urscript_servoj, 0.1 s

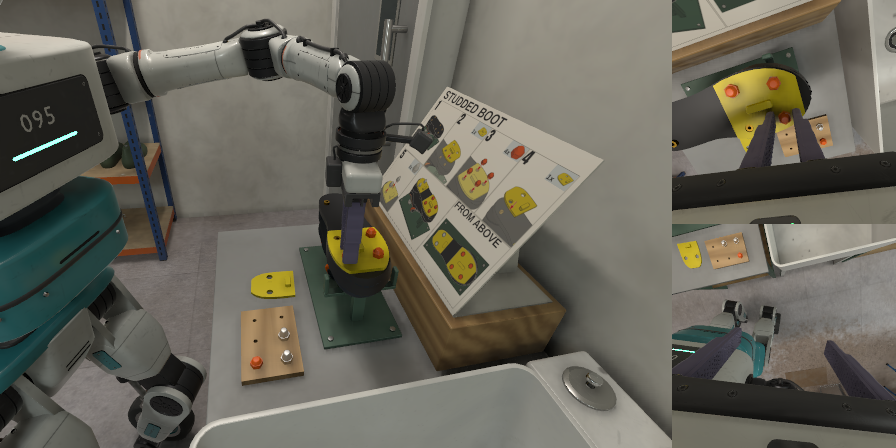R joints -17 129 76 110 -31 114 -114, 236 -229 446, 0 0 -100, 0 -100 0, 128. L joints 103 19 -99 73 104 -89 -115, 536 92 179, 0 0 -100, 20 -98 0, 27. Torso joints 326. Base. Camera 549 -387 536, -7 84 -54, 99 12 6
servoj([-0.3035, 2.2503, 1.3183, 1.9194, -0.5445, 1.9829, -1.9877]) # right
rq_move(0) # right
servoj([1.8043, 0.3301, -1.7260, 1.2823, 1.8077, -1.5575, -2.0041]) # left
rq_move(201) # left
set_torso([0.326])
set_base([0.000, 0.000, 0.0000])

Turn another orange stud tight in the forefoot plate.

servoj([1.8126, 0.3284, -1.7227, 1.2809, 1.8135, -1.5651, -1.9508]) # left
set_base([0.000, 0.000, -0.0001])
